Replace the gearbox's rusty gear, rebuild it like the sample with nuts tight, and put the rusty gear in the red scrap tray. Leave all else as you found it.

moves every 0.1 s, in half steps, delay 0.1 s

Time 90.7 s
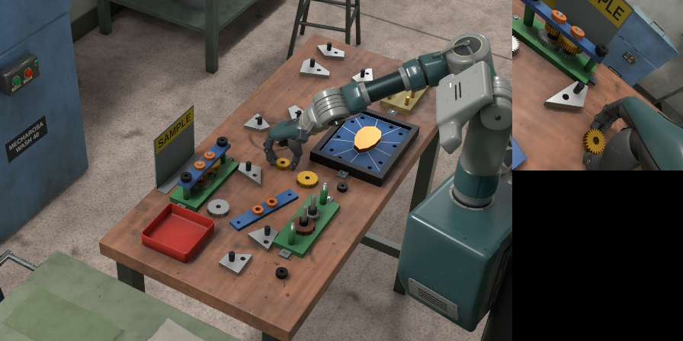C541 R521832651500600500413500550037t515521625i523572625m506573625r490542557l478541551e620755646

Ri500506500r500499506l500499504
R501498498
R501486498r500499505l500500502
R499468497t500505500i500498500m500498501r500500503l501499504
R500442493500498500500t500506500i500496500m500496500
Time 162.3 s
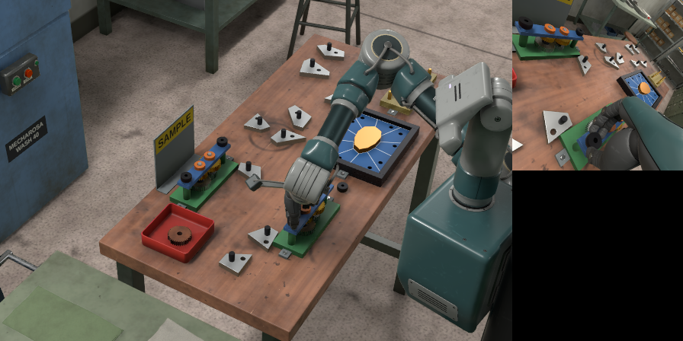C541 R524814581500600499513501599017t514531624i524563625m506563625r490543556l478542551e567738619

R501502498502622497500e473514478
R501502498501620498500
R501502498501620498500
R501502498501622498500
R501504498499622497500e516520528
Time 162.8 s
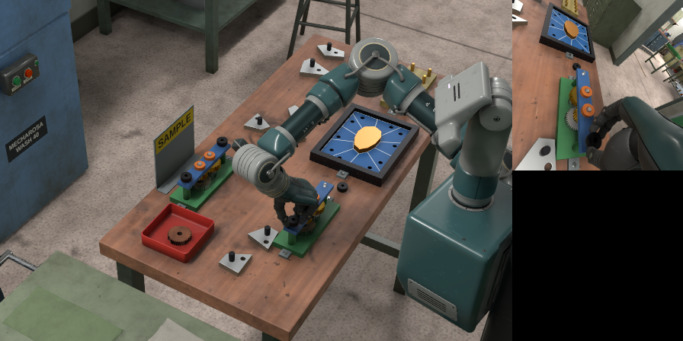C541 R524814581500600500592500539017t514531624i524563625m506564625r490543556l478542551e561740614

R501502498499620497500e530522540
R504502498501620498500
R504502498501622498500
R502502497501622498500
R502502497499622497500
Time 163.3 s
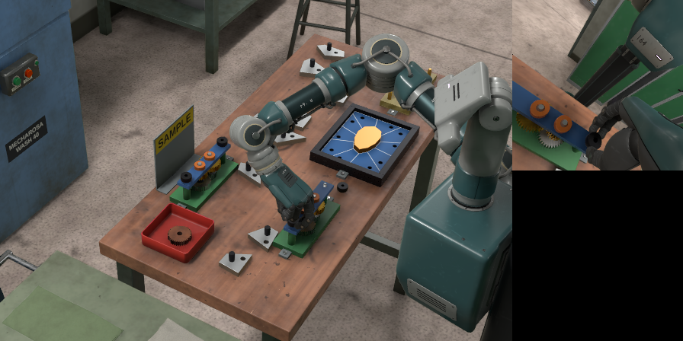C541 R524814581500600501580500440017t514531624i524564625m506564625r490543556l478542551e570744624

R502502497498620499500t504519494i498489496
R502502497498614499500
R502502497500600500500
R500502496500574500500
R500502496498538499500
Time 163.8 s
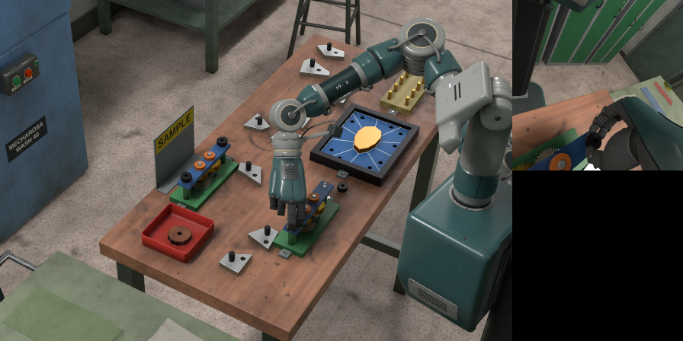C541 R524814582500600500499500400018t515531624i524563625m506563625r490543556l478542551e590740635

hold
hold
hold
Rt501511497i499494498m500496499
R500502496502494501500t500501500i500499500m500499500e493498496
R500502496502468501500t500499500i500501500m500501500e476508493
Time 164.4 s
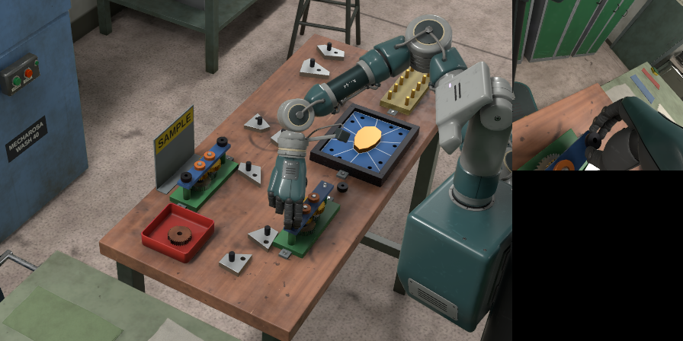C541 R524814582500600499489499401018t516530624i524564625m506563625r490543556l478542551e593739636

R502500497500438500500t500499500i500502500m500502500
R499502497500408500500t500499500i500502500m500503500
R499500497500390500500t500498500i500503500m500503500
R500500496500382500500t500495500i500504500m500506500r500499502l500499501
R500498496499380502500i500504500r500498506l501498505e418510446
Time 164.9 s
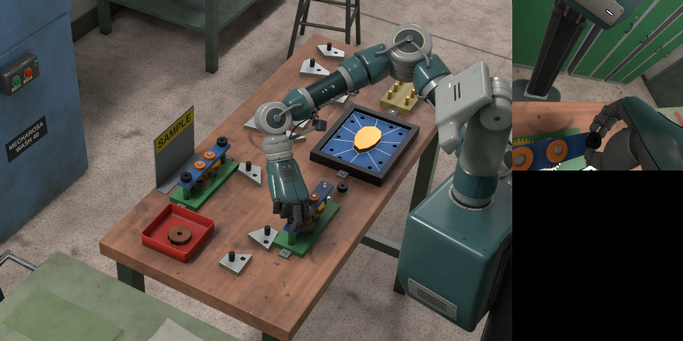C541 R524814582500600500545500411024t516528624i524567625m506566625r490543556l478542551e581744632

R502498497499380502500i500502500r500499504l500499504
R500498496502380501500r500497504l500499502
R500500496502380501500m501500500r500498504l501498503
R500500496502380501500e462488458
R501500498499380502500
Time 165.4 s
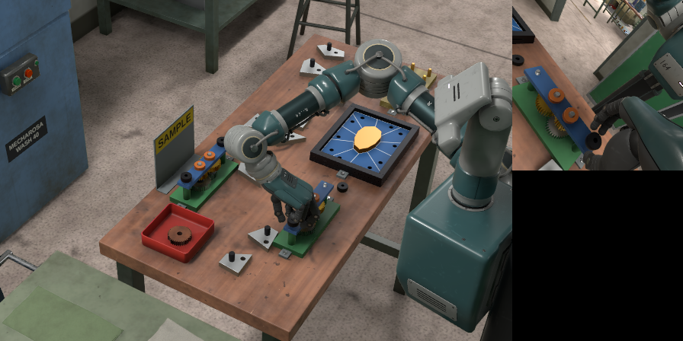C541 R524814581500600500600500493032t515524624i524570625m506571625r490539562l478539556e564745619

R502498497499380502500r500501502l500500501e488456465
R502498497499380502500l500501501e498448471
R502498497502382501500
R501500498501382503500l500501501
R501500498499382502500l500500501
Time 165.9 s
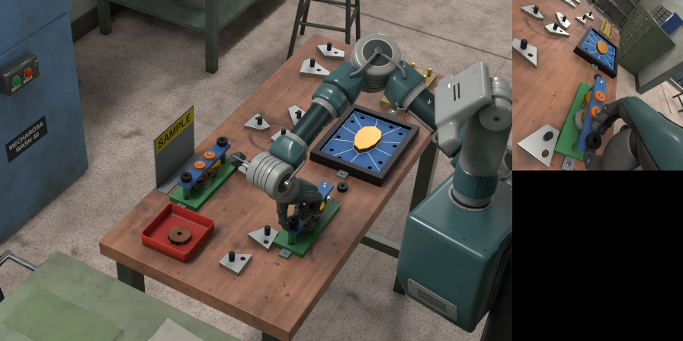C541 R524814581500600500556500583032t515524624i524570625m507571625r490540566l479539558e562736613

R501498498499380502500
R501498498499380502500
R501500498499382502500
R501500498499382502500
R501500498499382502500
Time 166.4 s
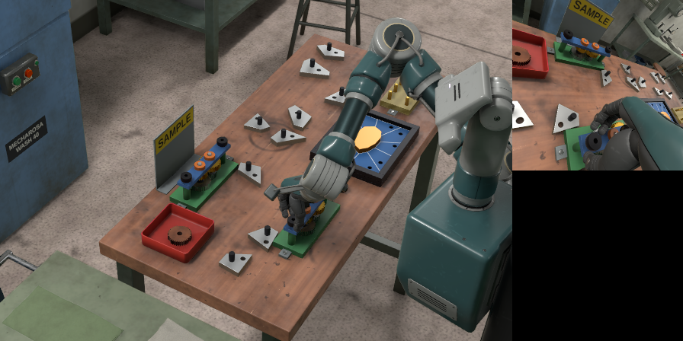C541 R524814581500600500457500590032t515524624i524570625m507571625r490540566l479539559e574732622

R501498498498382503500
R503500499498386503500e613522560
R501500498498390503500t500501500i500499500m500499500
R498500499498400503500t500506500i500494500m500494500
R497498501498418503500t500505500i500495500m500495500
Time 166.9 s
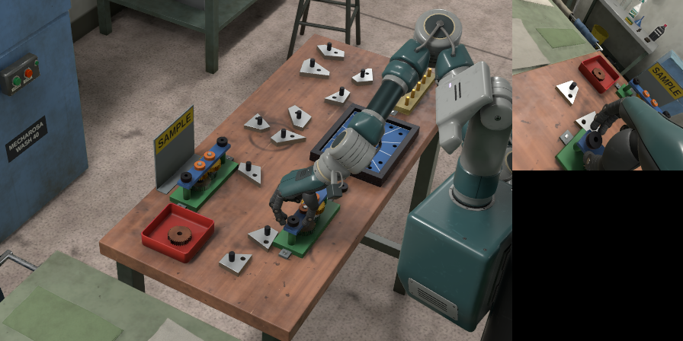C541 R524814581501600501401501512032t515524624i524570625m507571625r490540566l479539559e599736637

R497498501499470502500t500506499i499498500m499498500r500500499e520494502
R499500497498530499500t499501500i500498500r500500501
R500500496499580497500t499503500i500501500m500501500e455510490
R498500496501604498500t500504499i500497499m500497499r500500499
R497500498503614499500t502512497i499494498m500493498r500500497l501501498
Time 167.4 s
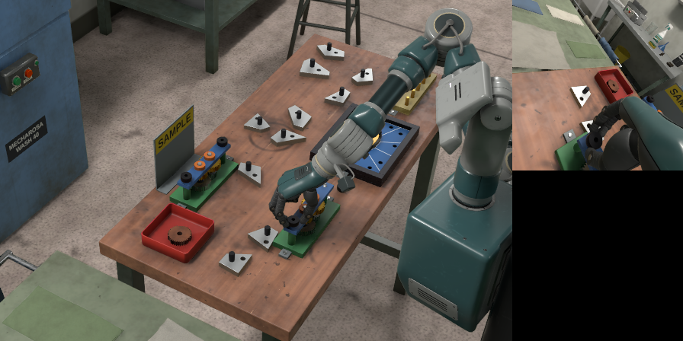C541 R524814581501600500400501503022t514529624i524566625m506567625r490540566l479539559e601736638

R497500498504618498500t502518493i499490497m500490496e388484443
R498500499502620497500t502518494m500492497r500500497l501500497
R498498499504622498500t502519494i499491498m500492498r500500497l500500498
R498498499504622498500r500500497l500500498
R499498497502622497500r500500497l500500498e426512444
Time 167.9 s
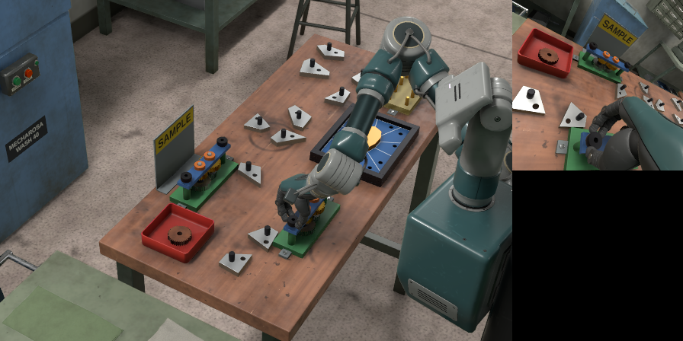C541 R524814581500600499449500586018t515531624i524563625m506564624r490540562l479539556e576735625

R498500499502620497500r500500497l501501498
R500500500502620497500e452536470
R501500498502622497500m499492497r500501497l500501498
R501500498499622497500
R501500498499620497500
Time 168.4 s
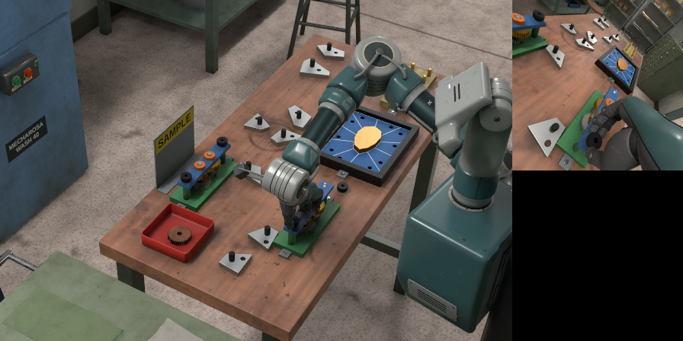C541 R524814581500600501558500582018t514531624i524563625m506564625r490541558l479541553e561743616

R503500499499620497500r499501499l500501499
R503500499501620498500
R503500499501620498500e524514530
R503500499501618498500r500502499l500500499
R503498499501618498500
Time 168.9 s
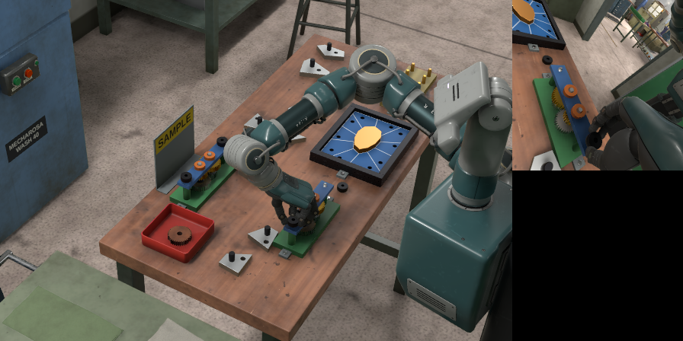C541 R524814581500600500600500502018t515531624i524563625m506564625r490542557l478542552e564747620

R502500497500620500500
R502500497500620500500
R502498497500620500500e583488552
R502498497501618498500
R502498497500608500500
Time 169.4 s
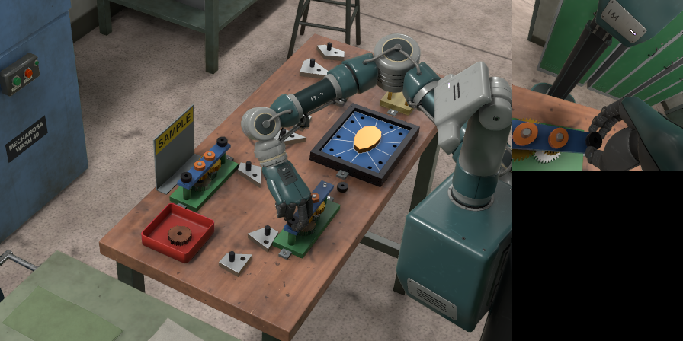C541 R524815582500600500552500415018t515531624i524563625m505564625r490543556l478542551e579747632

R502500497500592500500
R500498496500560500500
R500498496500526500500
hold
R500498496499500502500
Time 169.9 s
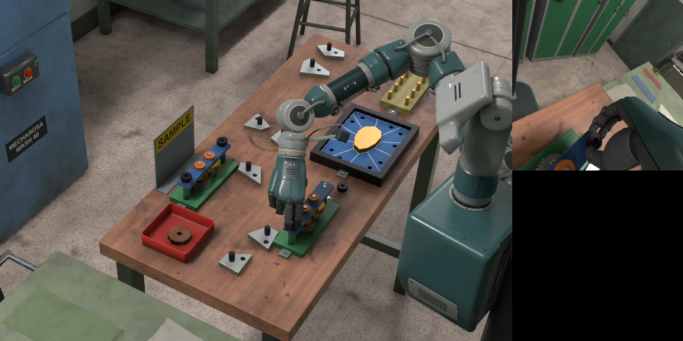C541 R524815582500600500489500401018t515531624i524563625m505564625r490543556l478542551e594742638

hold
hold
Rt501512496i499495498m500495497
R500498496502492501500t500503499i500499499m500499499
R500498496502466501500t500499500i500501500m500501500
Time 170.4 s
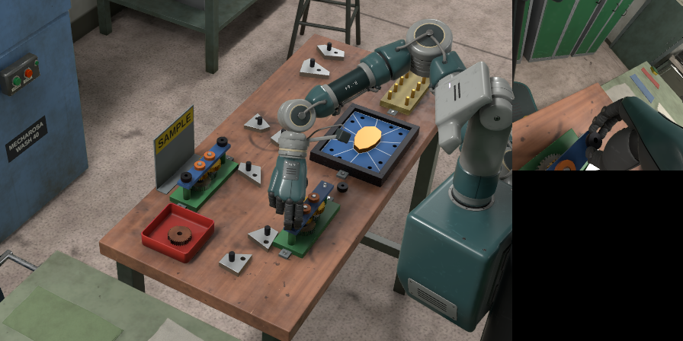C541 R524815582500600499488499401018t515531624i524564625m505564625r490543556l478542551e594743638

R498500496500438500500t500499500i500501500m500501500
R498500496500410500500t500499500i500502500m500502500
R499500497500390500500t500498500i500503500m500503500
R499500497501380503500t499495500i500505500m500504500r500499502l500499501e409514450
R499500497499380502500t499494500m500504500r500496504l501497503
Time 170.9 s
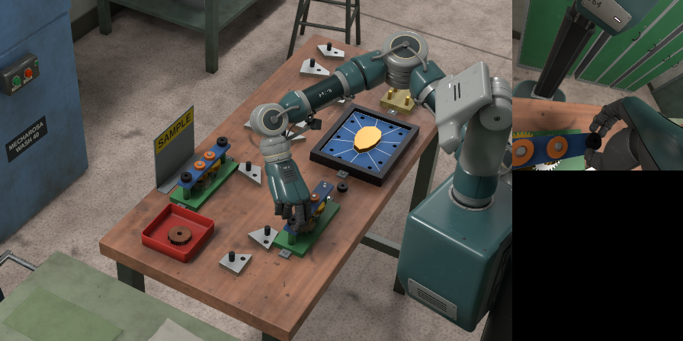C541 R524814581500600499553500415025t515527624i524567625m505567625r490543556l478542551e581748633

R500500496500380500500t500496500m501502500r500499505l501498505
R502500497502380501500t500499500r500499503
R501500498502378501500i499500500r500501504e448490450
R501498498501378503500r500501503l500501503e462466450
R499498497502380501500r500501503e473454455
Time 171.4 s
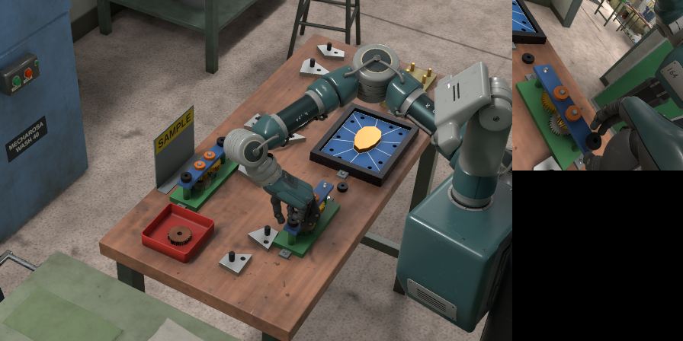C541 R524814581500600499600500503032t515523624i524570625m506570625r490541562l478539556e565748621

R500498496502380501500r500500502l500500502e485440457
R502500497500380500500l500500501e497444468
R501500498499380502500r500499501
R501500498499382502500r500499501l501500501
R501498498499382502500
